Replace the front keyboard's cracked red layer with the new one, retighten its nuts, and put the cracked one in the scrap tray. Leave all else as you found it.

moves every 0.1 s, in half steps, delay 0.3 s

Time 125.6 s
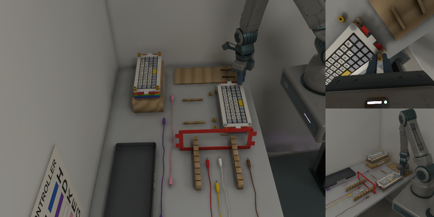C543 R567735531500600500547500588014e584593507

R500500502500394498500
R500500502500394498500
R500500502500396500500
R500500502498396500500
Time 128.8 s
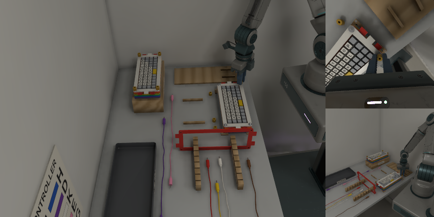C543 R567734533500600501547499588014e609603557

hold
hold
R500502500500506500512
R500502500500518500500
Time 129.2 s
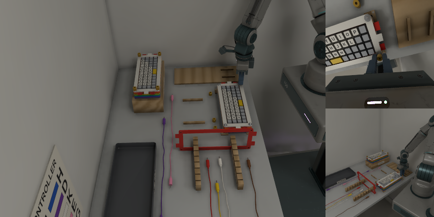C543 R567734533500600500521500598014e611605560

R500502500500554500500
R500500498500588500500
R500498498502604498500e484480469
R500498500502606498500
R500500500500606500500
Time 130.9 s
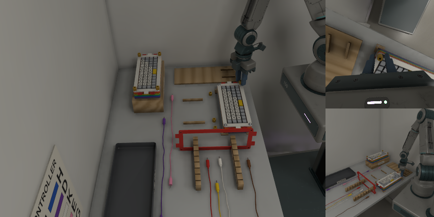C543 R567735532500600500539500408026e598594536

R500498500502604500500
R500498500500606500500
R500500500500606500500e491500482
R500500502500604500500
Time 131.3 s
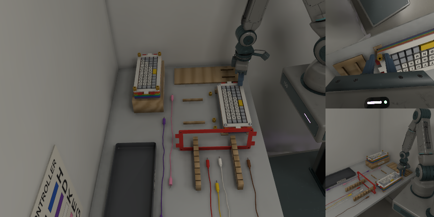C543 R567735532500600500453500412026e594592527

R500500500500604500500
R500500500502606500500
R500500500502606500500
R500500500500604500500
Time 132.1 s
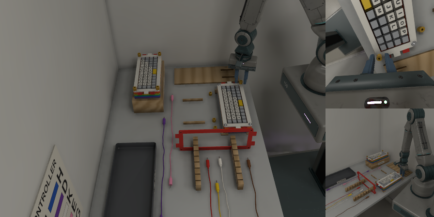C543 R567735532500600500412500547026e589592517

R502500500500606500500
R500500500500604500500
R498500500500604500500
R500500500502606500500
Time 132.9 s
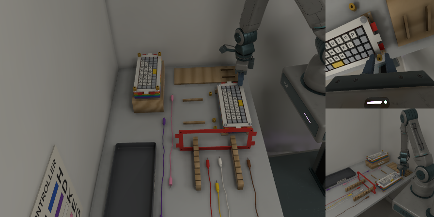C543 R567735532500600500539500592026e584593507

hold
R500500498500498498474
R500500500500494498500
R500500500500482500500
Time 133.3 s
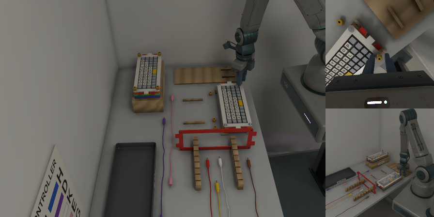C543 R567735532499600500562500578026e584593506

R500500500500448500500
R500500500500414500500
R500500500500398500500
R500500502500394498500
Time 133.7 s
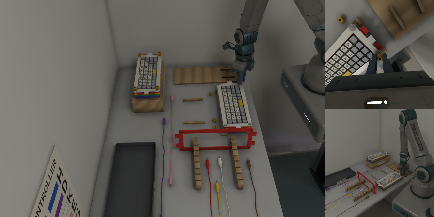C543 R567735532500600500557500582013e584594506

R500500502500394498500
R500500502500394500500
R500500502498394500500
R500500502500394498500
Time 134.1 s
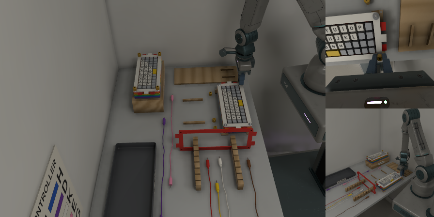C543 R567735532500600500491500600013e587593512

R500500502500396500500
R500500502500396500500
R498500502500394500500
R498500502500394500500
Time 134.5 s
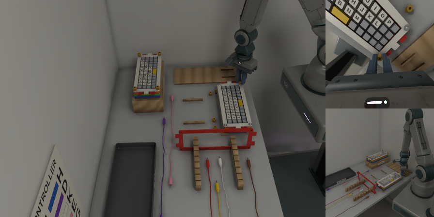C543 R567735532500600500417500556013e590592518

R498500502500396498500
R498500502500396498500
R498500502498394500500
R498500502498394500500e517502535
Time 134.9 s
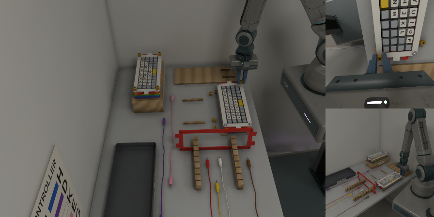C543 R568735532500600500402500481013e592592522

R498500502500394500500
R498500502500394500500
R498500502500396500500
R498500502500396500500
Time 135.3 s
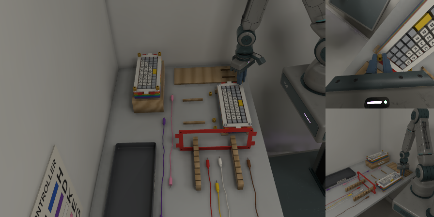C543 R568735532500600500436500423013e594592527

R498500500500394500500
R498500500498394500500e520508541
R498500500498394500500
R498500500498394500500
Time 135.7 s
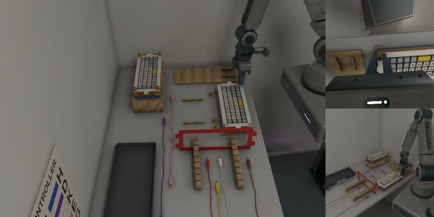C543 R567734532500600500519500402013e598593534

R498500500498394500500
R500500500498394500500
R500500500498394502500e524516544
R500500500498396500500
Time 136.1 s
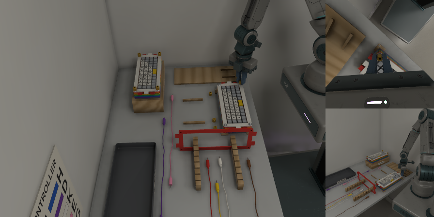C543 R567734532500600500583500444013e602595542

R500500500498396500500
R500500500498394500500
R500500500498394500500e522522540
R500500500498394500500
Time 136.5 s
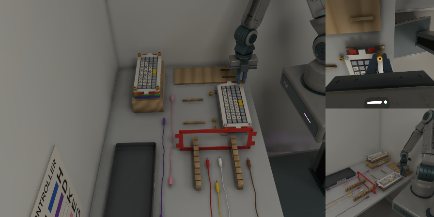C543 R567734532500600500598500519013e606599551

R500500500498394500500
R500500500498400500500
R500500500498438500500
R500500500498478500500
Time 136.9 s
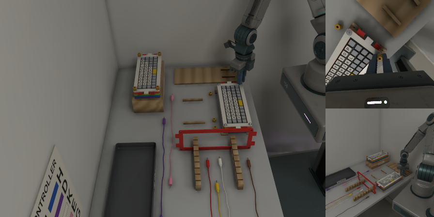C543 R567734533500600500556500583013e610603558

hold
hold
R500500500500506500513
R500500500500518500500e500500500
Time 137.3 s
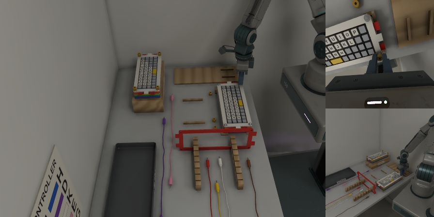C543 R567734533500600500521500598013e611605560

R500500500500552500500
R500500500500586500500
R500500498502604500500e484480469
R500500498502606500500
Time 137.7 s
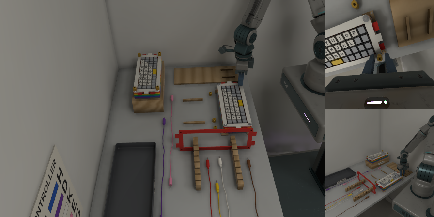C543 R567734533500600500531500595026e611604559

R500500500502606500500
R500500500500606500500
R500498500500606500500
R500498500500606500500
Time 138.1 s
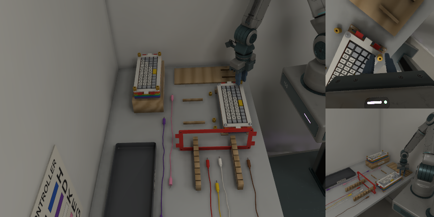C543 R567734532500600500588500548026e607600552

R500500500500606498500e481486467
R500500500502606498500
R500500500502606500500e481490467
R500500500502606500500
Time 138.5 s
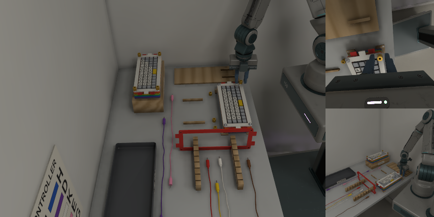C543 R567734532500600500596500472026e603596544

R500500502500606500500
R498500500500606500500
R500500498500606500500
R502500500500604500500
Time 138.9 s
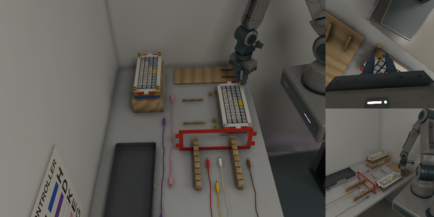C543 R567734532500600500556500417026e600594539

R500500502500604500500
R500500500500606500500
R500498500502606500500
R500498500502604500500
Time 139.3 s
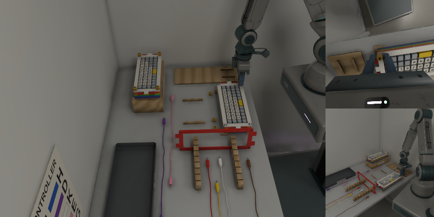C543 R567734532500600500472500404026e596592530

R500500500500604500500
R500502500500606500500
R500500500500606500500
R500500498500604500500
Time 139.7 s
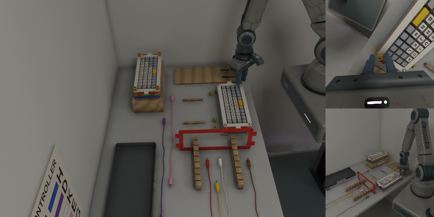C543 R567734532500600500412500452026e593592524

R500500500500604500500
R500500500502604500500e493500481
R500500500502606500500
R502500500500606502500
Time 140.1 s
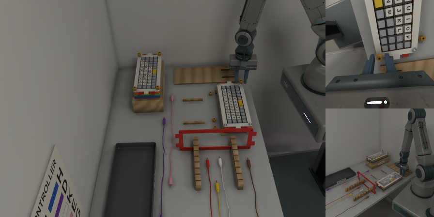C543 R567735532500600500404500529026e590592519

R500500500500606502500
R500500500500604500500
R500500500502604500500
R500500500502604500500
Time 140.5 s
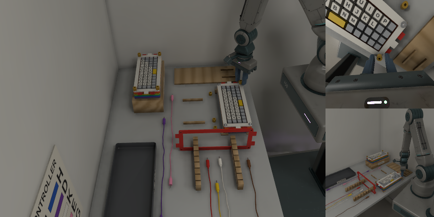C543 R567735532500600500453500588026e588592515

R500500500500606500500
R500500500500598502500
R500500500500562500500
hold
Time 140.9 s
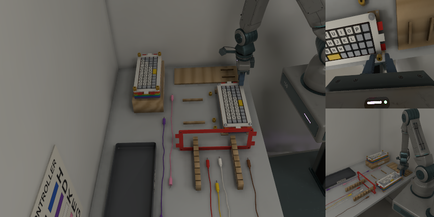C543 R567735532500600500529500596026e585593508

hold
hold
R500500500502494500474
R500500500500482500500
